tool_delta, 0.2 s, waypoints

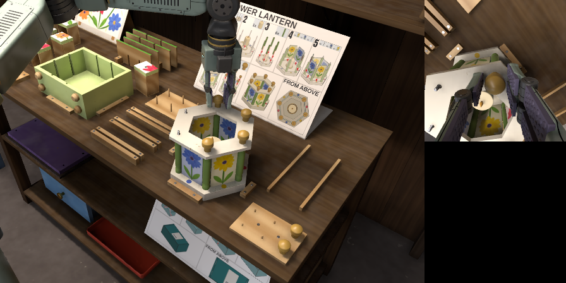R 39 536 806, 0 100 0, 98 0 18, 32. Camera 701, 3 64 77, 100 -4 0

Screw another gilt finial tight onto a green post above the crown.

R499500500500500487468
